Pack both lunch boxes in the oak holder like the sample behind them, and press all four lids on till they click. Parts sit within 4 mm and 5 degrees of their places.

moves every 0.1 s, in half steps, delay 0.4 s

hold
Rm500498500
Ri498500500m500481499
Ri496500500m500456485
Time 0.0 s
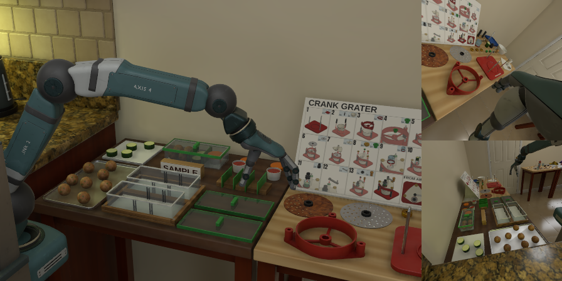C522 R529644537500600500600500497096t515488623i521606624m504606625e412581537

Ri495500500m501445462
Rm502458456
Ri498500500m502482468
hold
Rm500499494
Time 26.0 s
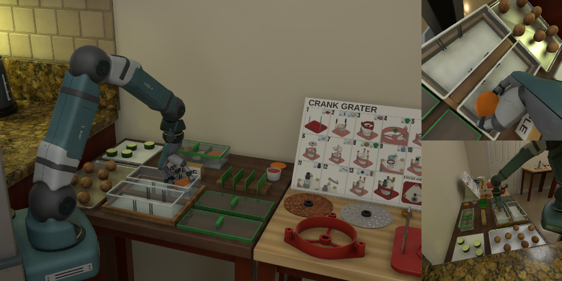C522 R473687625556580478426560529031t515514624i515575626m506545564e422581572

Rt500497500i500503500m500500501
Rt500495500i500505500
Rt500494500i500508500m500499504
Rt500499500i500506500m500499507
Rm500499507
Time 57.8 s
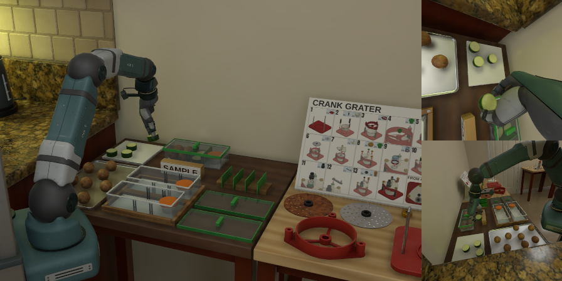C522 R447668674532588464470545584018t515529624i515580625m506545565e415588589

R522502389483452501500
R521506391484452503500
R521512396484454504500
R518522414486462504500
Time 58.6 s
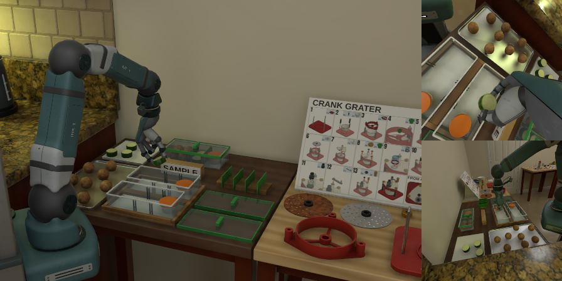C522 R456671630555580476429560536018t515529624i515580625m506545565e411576565

hold
hold
R504518498
R505538496
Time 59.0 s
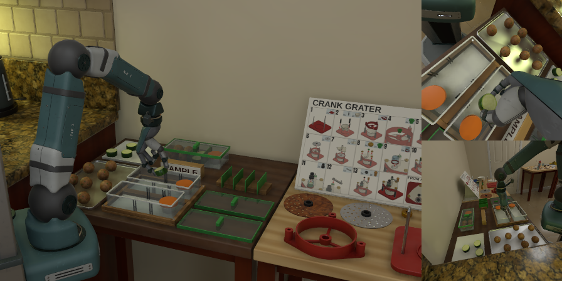C522 R457675627556580478426560530018t515529624i515580625m506545565e411576564

R505550496
R502548495
R500540496
R500532496
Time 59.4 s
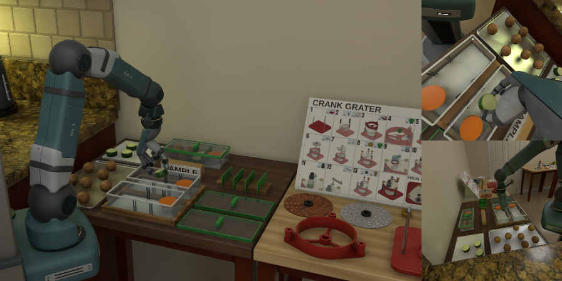C522 R458679626556580477426560530018t515529624i515580625m506545565e413576566

R499518498
hold
hold
Rt500504499i501497500
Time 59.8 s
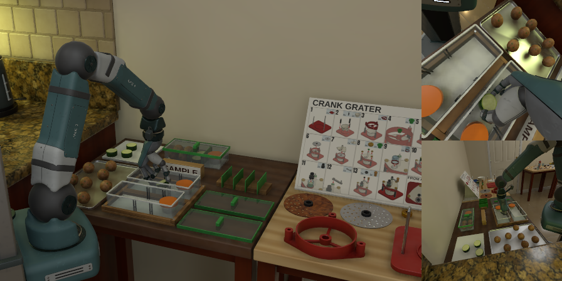C522 R458688625556580477426560530018t515529624i515580625m506545565e415578569

Rt500501500i500499500
Rt500499500i500501500
Rt500497500i500504500
Rt500496500i500506500
hold
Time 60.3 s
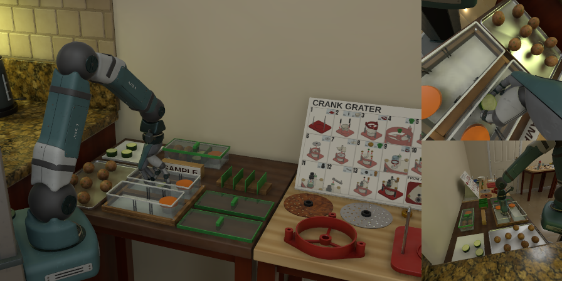C522 R458688625556580478426560530019t515528624i515579625m506545565e415578569

hold
Ri499507500
Ri499508500
hold
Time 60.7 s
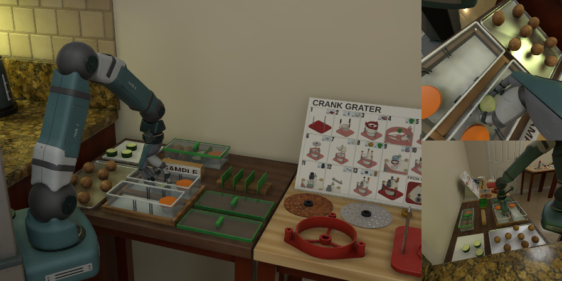C522 R458688625556580478426560530023t515524624i515579625m506545565e415578569

Ri500509500
Ri500510500
Ri500511500
hold
Ri499512500
hold
Ri499513499
hold
Ri499513499
Ri499513499
Ri499513499
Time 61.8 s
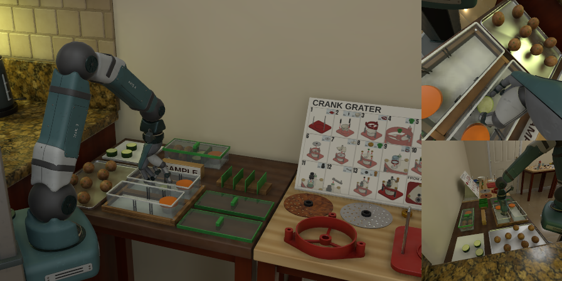C522 R458688625556580478426560530025t515523624i515582625m506545565e415578569

Ri499514499
hold
Ri500514499
Ri500515499
hold
hold
R499506498i499516499
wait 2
R500504500
R494488502
R487468505500502500500
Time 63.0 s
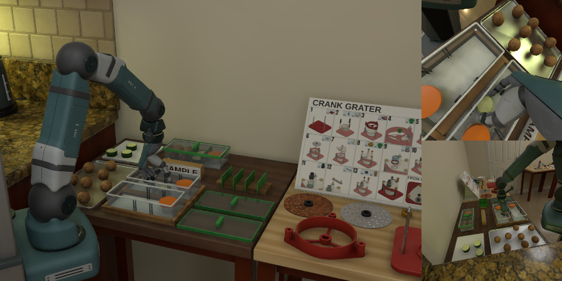C522 R458687625556580478426560530026t515523624i515584625m506545565e415578569

R481442506502510499500
R473426507502524499500t500493500i500490501m500499503
R455440512506544498500t500492500i501482501m500499505
R438468517508562499500i501483501m500499507
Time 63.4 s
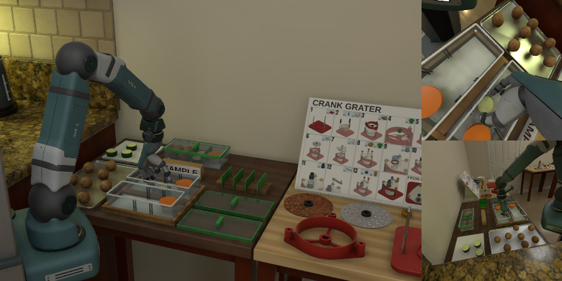C522 R457685626556580477426560530032t515523624i514595625m506545565e413577568

R431486516509570501500m500500506
R431494516510572502500t500498500m500500504
R429498517512572502500
R429500517512572503500m500500501
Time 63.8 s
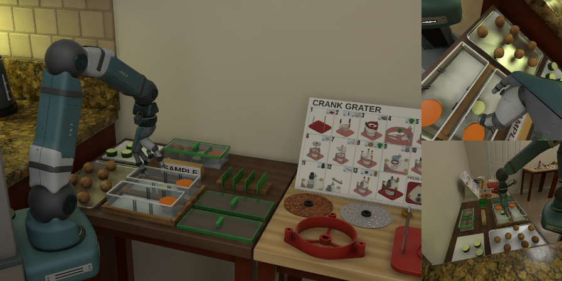C522 R449673627550580468436560548032t515517624i515585625m506544569e408575562

R430504514513572505500
R430508514512572508500
R431522512513568510500
R437536511511562511500
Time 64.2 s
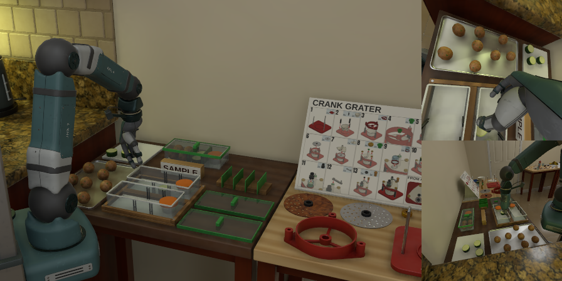C522 R436672630531583454464555575032t515515624i515579625m506544574e405574559

R456546508508544508500
R476544504504524505500
R487530501503510501500
hold
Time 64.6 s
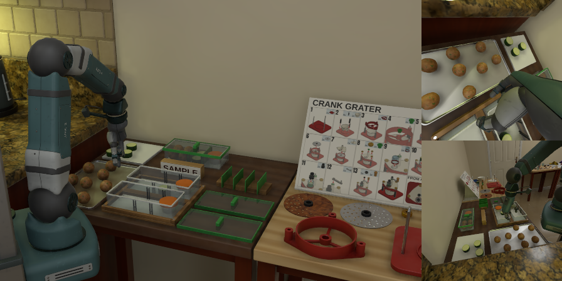C522 R419675633499589454508546588032t515514624i515579625m506544574e402573556

hold
hold
R499518498
R496536495500500500500
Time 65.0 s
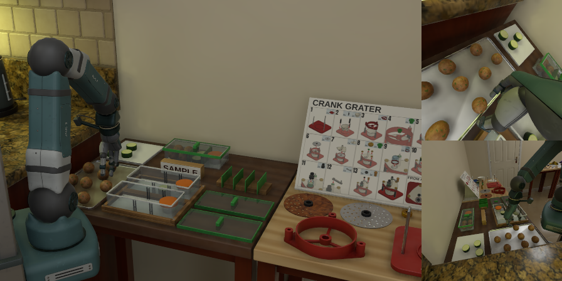C522 R413683634489590457522544587032t515514624i515579625m506544574e402573559

R496542495
R497534497
R500520500
R500508500
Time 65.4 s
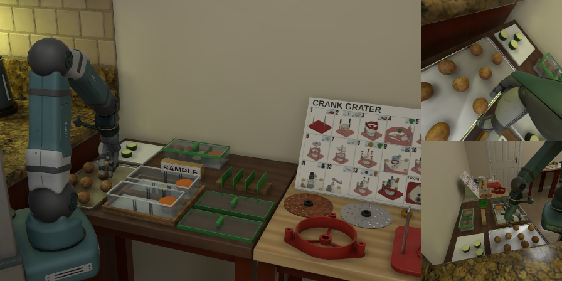C522 R413684634489590458521544587032t515514624i515579625m506544574e402573559

hold
hold
Rt500505500i500495500
hold
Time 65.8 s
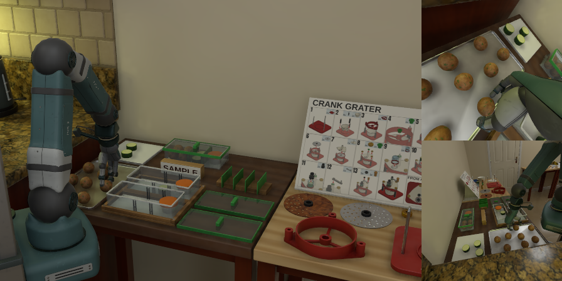C522 R413691634488590457521544587032t515514624i515578625m506544574e403574563

hold
Rt500504500i500496500
Rt500504500i500496500
Ri500496500
Rt500504500i500496500
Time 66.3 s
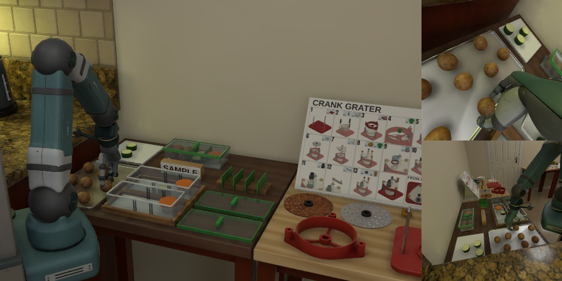C522 R413691633488590458521544587026t515518624i515574625m506544574e403574563

Rt500502500i500498500
Rt500506499i500495499m500500498
Rm500500497
Rt500507499i500493499m500500497
Rm500500497
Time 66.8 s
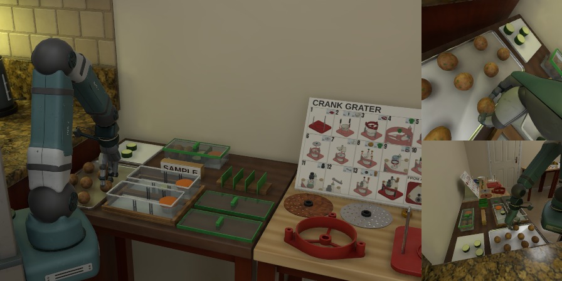C522 R413691633488590457521544587020t515522625i515571625m506544574e403574563

Ri501493499m500500497
Rt500507499m500500497
hold
Rm500500497
R500488500
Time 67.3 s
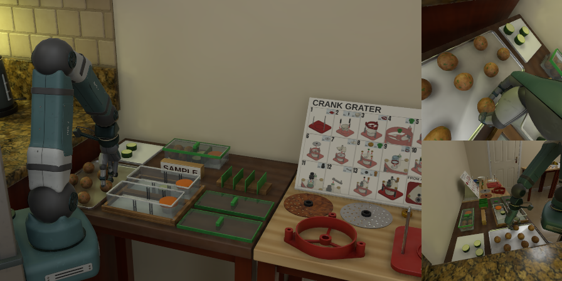C522 R413691633488590457521544587019t515523624i515570625m506544570e403574563

R500470500
R503444501500504500500m500501498
R507422501499514503500
R518424501498532505500i501493499
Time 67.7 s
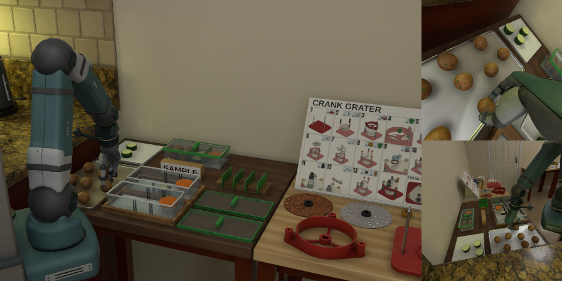C522 R413690633488590457521544587018t515524624i515569625m506544566e403574563

R529448503497554508500
R537472506496568510500
R539484505496574510500
R538490503498574510500
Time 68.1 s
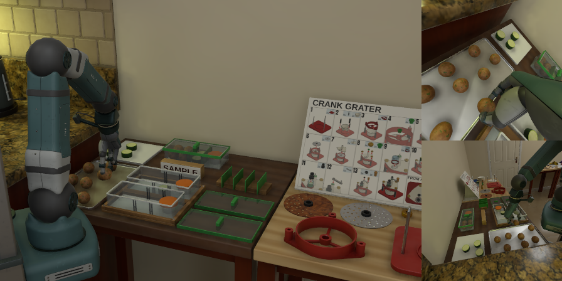C522 R413678634484590458527544585018t515524624i515569625m506545564e402573557

R538494502498574510500
R538498502498574510500
R538498502498574510500
R535500500497574508500
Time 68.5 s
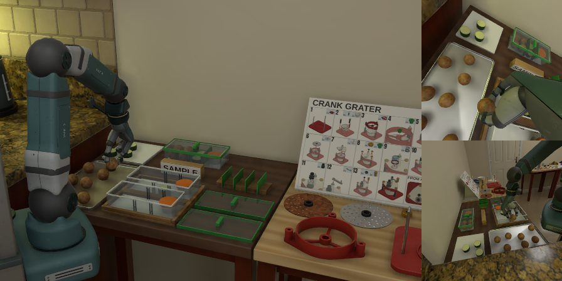C522 R420672635459587471561550562017t515524624i516568626m506545564e402573554

R533500501497574508500
R533502501497574508500
R533502501497574508500t501507499
R531502502496574506500
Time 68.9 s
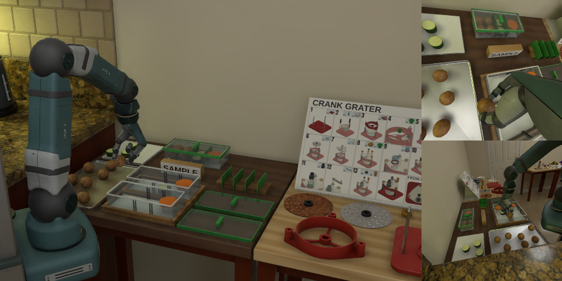C522 R427671637444583496580555521017t515524624i516568626m506545564e404573555

R529502503496574506500
R529504501496574506500
R527508502497574503500
R525512503497568503500
